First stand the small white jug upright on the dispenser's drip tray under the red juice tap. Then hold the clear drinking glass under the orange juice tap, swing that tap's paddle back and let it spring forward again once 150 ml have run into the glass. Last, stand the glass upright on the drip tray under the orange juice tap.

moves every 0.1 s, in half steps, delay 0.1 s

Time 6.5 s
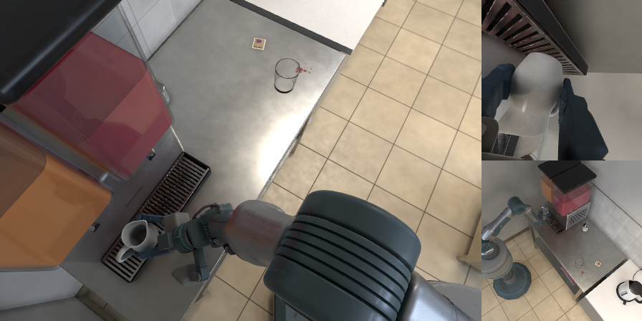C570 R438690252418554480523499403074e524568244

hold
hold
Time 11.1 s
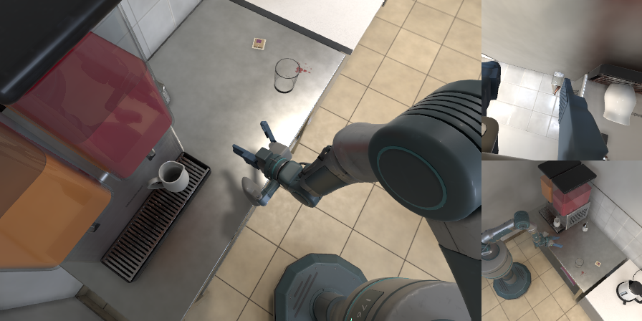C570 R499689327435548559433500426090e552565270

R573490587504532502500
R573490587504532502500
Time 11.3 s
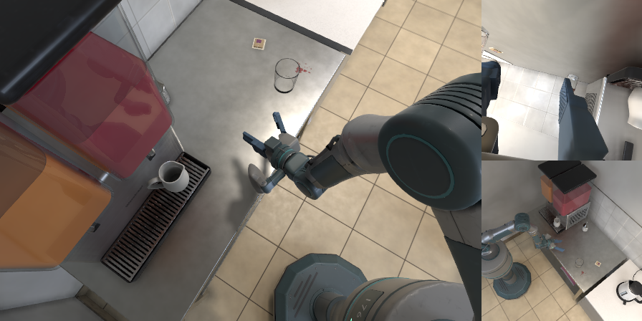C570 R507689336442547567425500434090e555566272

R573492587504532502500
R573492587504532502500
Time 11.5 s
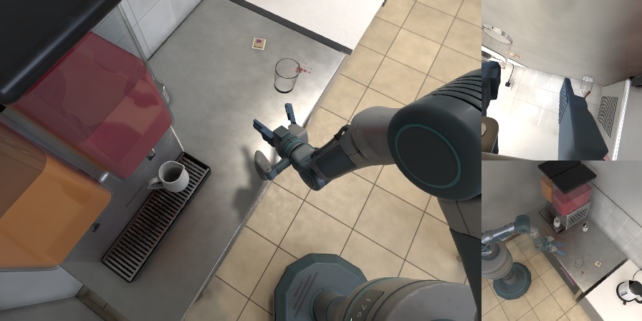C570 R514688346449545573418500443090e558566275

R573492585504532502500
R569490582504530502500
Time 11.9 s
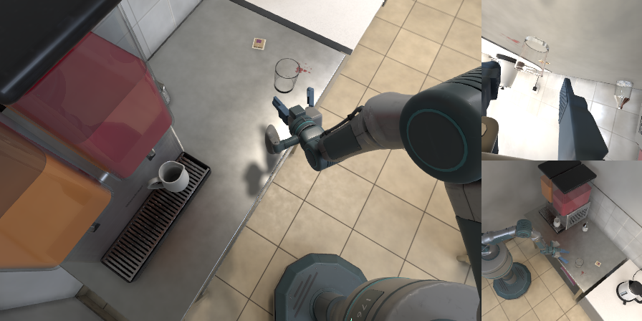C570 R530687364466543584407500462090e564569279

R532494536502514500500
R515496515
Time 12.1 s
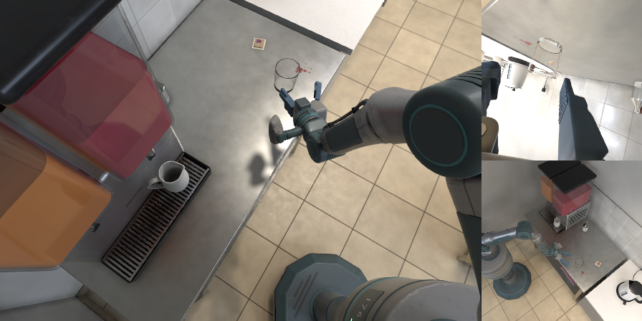C570 R534687369471542586405499469090e566570281

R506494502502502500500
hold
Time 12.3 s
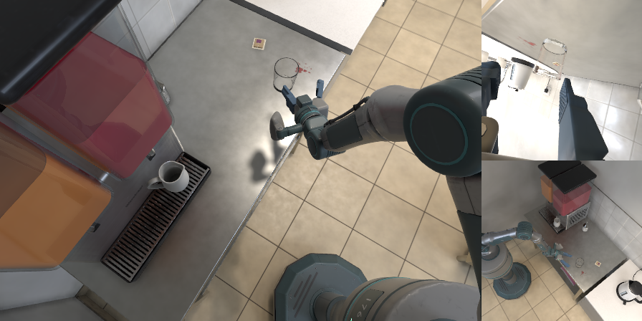C570 R535687371473542587405500470090e566571281

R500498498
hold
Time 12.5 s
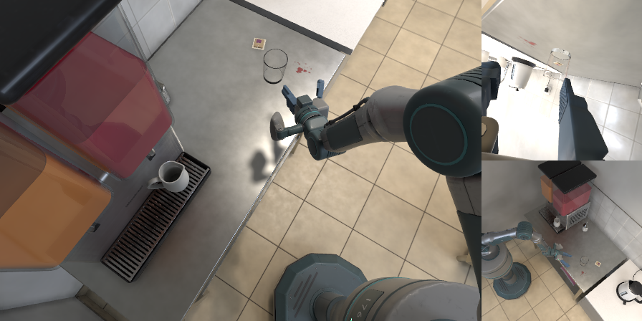C570 R536686371473541587405500470090e566571281

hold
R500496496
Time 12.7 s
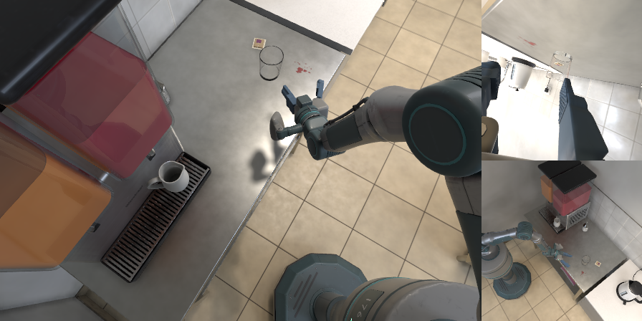C570 R535687371473541587405500470090e566571282

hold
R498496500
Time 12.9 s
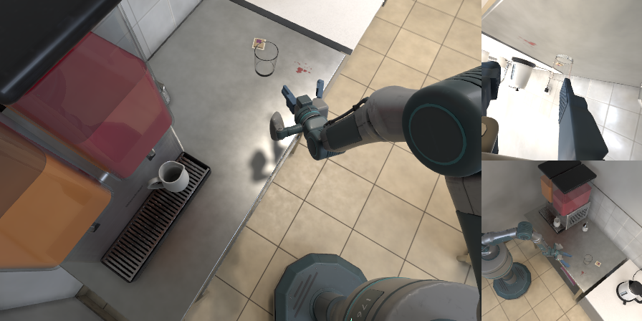C570 R535687371473541587405500470090e566571281

R487498513
R472502528500498500500
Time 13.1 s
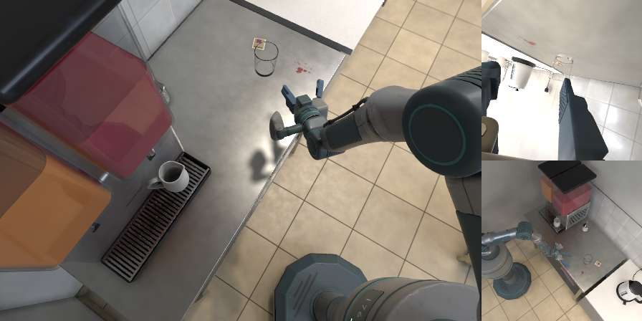C570 R535687372473541587404500470090e566571281

R453506549500496500500
R440514566500496500500
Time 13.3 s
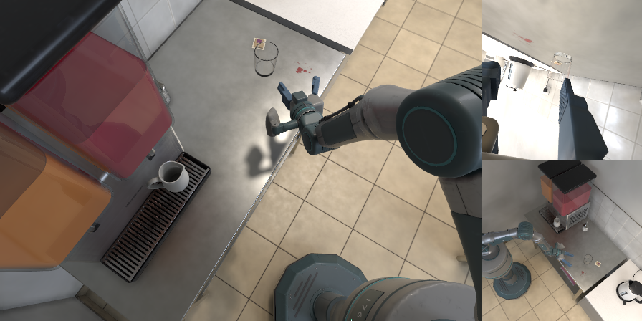C570 R530688377472541587405500469090e564575283

R439522578500496500500
R447530583500496500500
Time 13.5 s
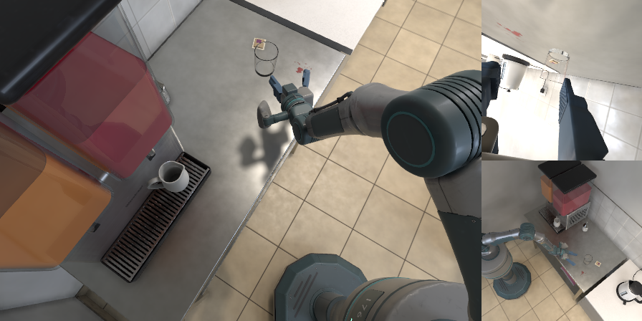C570 R525690384471541586405500468090e563578284

R463532580
R473528572
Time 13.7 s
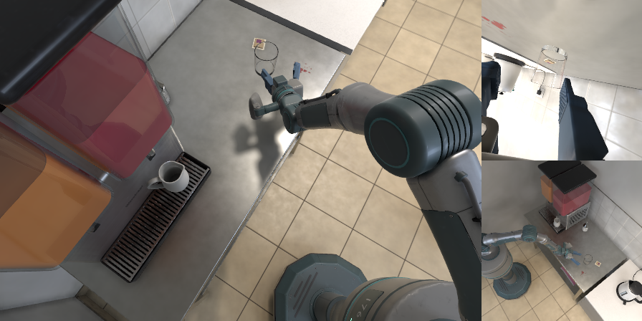C570 R519695395470541586406500467090e561590287

R482518559
R485508549
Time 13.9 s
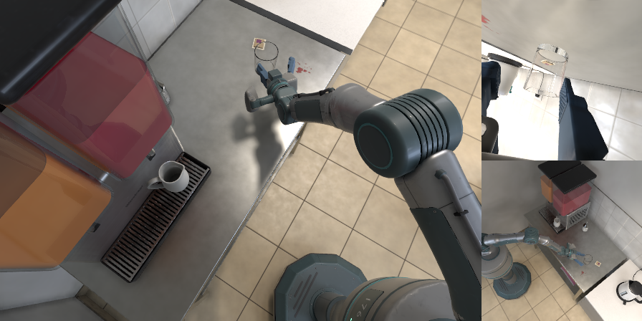C570 R516697402470541586406500467090e561597289

R488502539
R490500531
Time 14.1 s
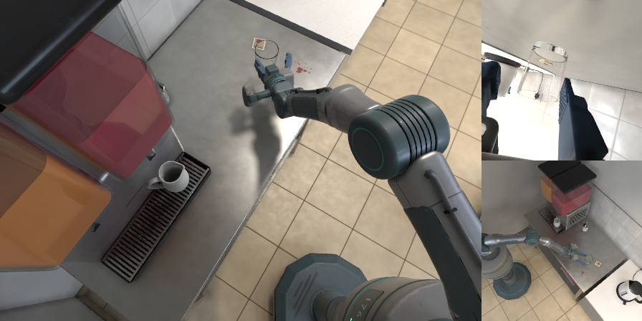C570 R515698406470541586406500467090e561600289

hold
R500498502
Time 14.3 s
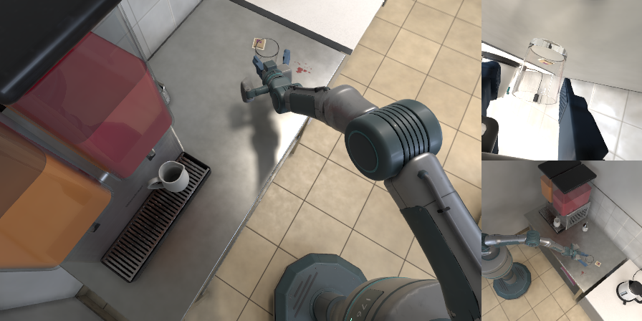C570 R514698409470541586406500467090e561604290

R500496496500500500480
hold
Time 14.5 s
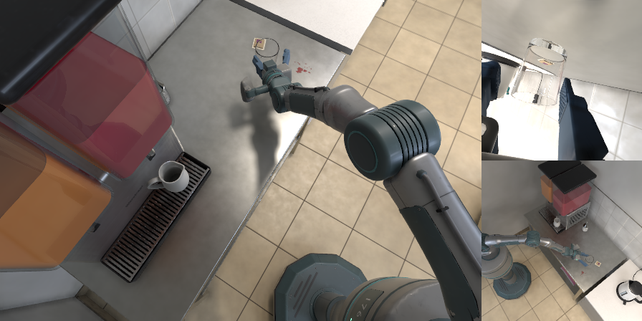C570 R514698409470541586406500467090e561604290

hold
hold
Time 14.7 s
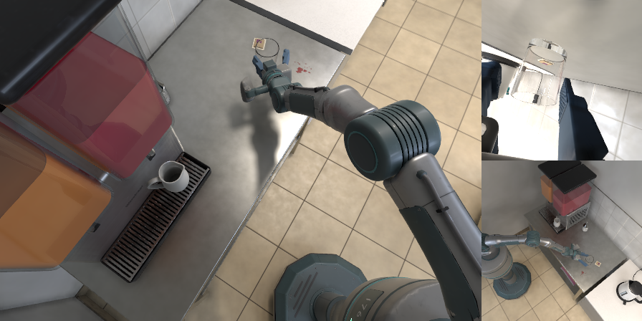C570 R514698409470542586406500467073e561605290

hold
hold
R502494498502500500496
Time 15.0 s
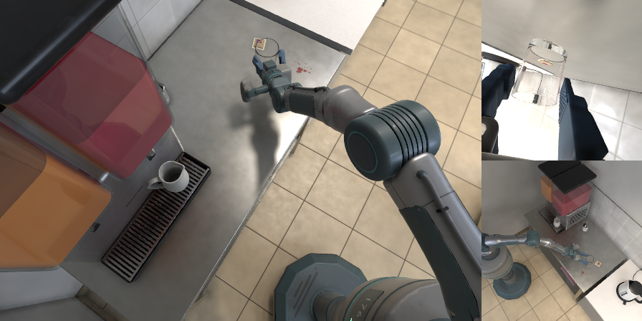C570 R514699409470542586406500467074e560605290

hold
hold
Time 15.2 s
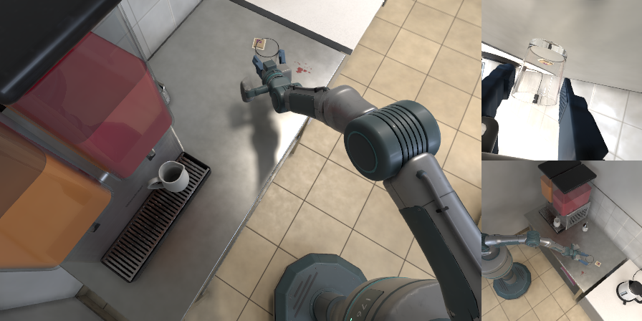C570 R514699409470541586406500467074e561605290

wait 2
R500494496
hold
R500492496
hold
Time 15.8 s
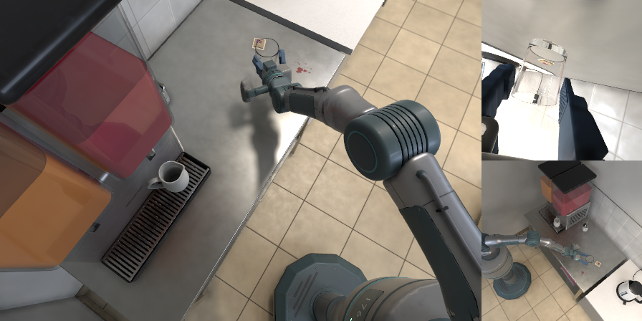C570 R514698409470541586406500467074e561605290

hold
R502494496500500500500
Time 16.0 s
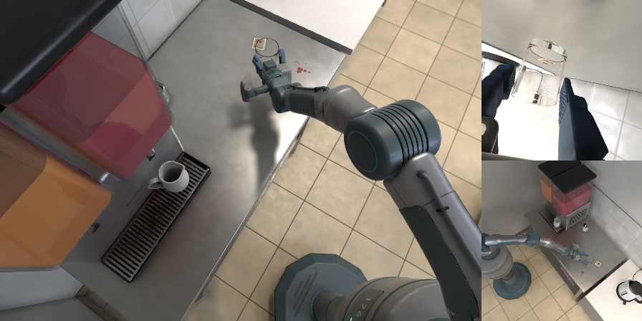C570 R514698409470541586406500467074e561604290

R502494496500500500516
hold
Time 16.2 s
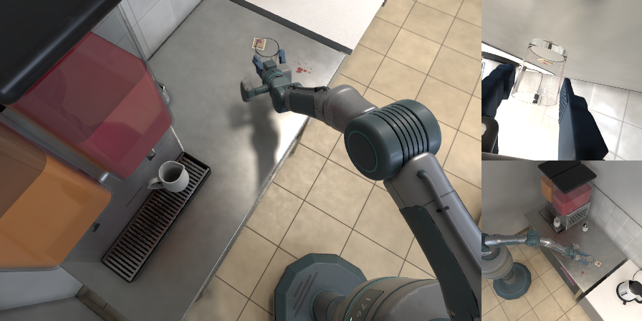C570 R514698409470541586406500467074e561604290

hold
hold
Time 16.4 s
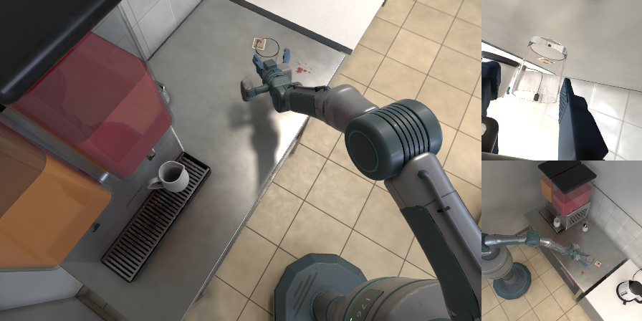C570 R514698409470541586406500467090e561604290

hold
R498498502
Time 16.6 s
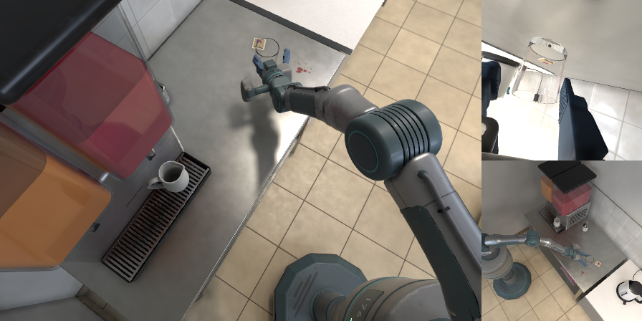C570 R514698409470541586406500467090e561604290

R494496508
R491496513
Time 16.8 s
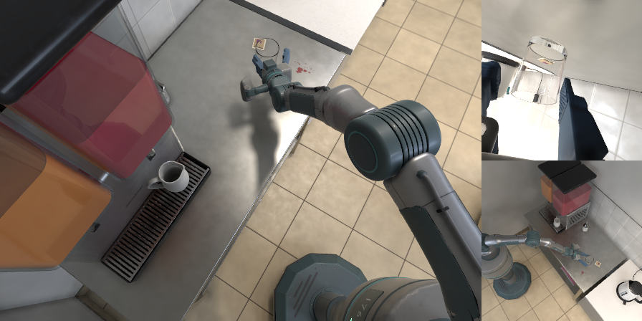C570 R514698410470541586406500467090e561604290

R491496517
R493496518
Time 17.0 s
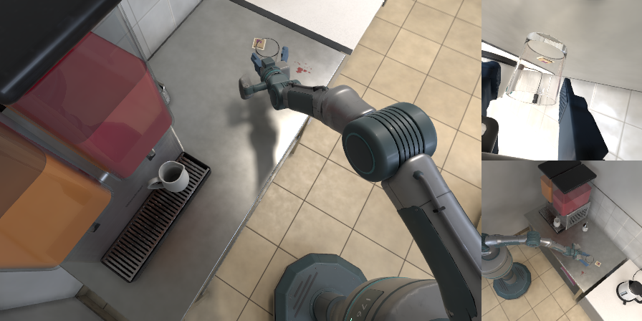C570 R513698413470541586406500467090e560608290

R495494516
R497494510
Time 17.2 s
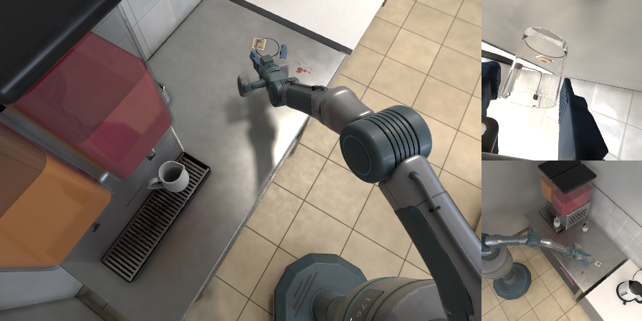C570 R512698414470541586406500467090e560609290

hold
hold
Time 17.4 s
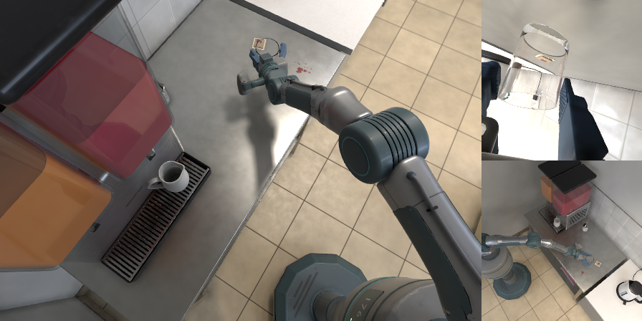C570 R512698415470541586406500467090e560611291

R500494496500500500480
hold
hold
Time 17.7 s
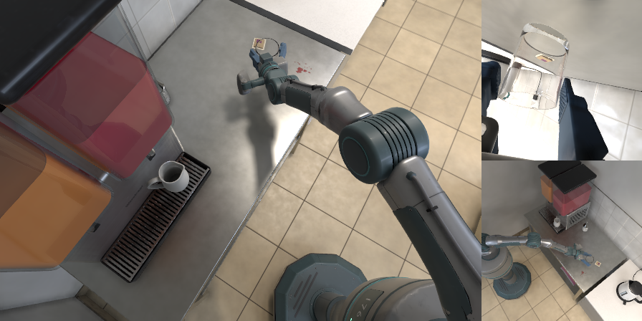C570 R512698415470542586406500467090e560611291

hold
hold
